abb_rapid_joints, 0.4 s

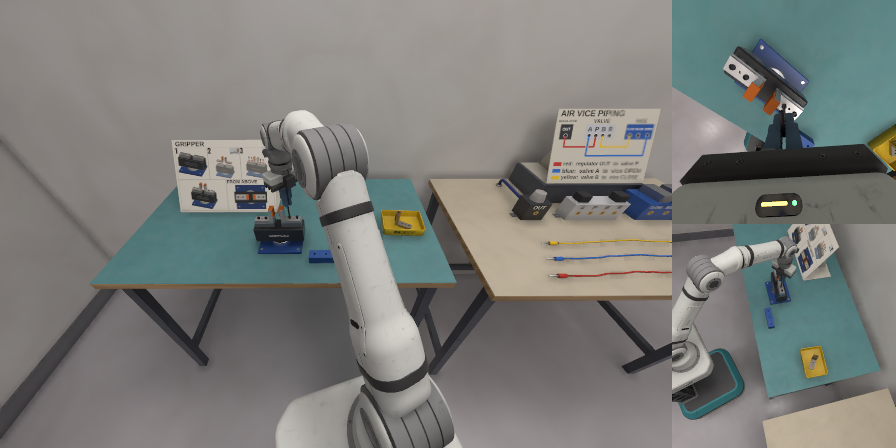R joints -9 36 73 0 70 162, 681 95 187, 0 0 -100, 46 -89 0, 4. Torso joints 490. Base. Head -17 41. Camera 5 126 669, 72 -21 -66, -29 -96 0
MoveAbsJ [-8.7,36.2,73.5,-0.1,70.4,161.6], vmax, fine, tool0;
g_MoveTo 4.3;
Set_torso [489.7];
Set_base [0.0,0.0,0.0];
Set_head [-16.6,41.4];

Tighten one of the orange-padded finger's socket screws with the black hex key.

MoveAbsJ [-8.8,35.9,73.6,-0.3,70.5,115.9], vmax, fine, tool0;
g_MoveTo 0.3;
Set_base [0.1,0.0,0.0];
Set_head [-16.6,41.3];
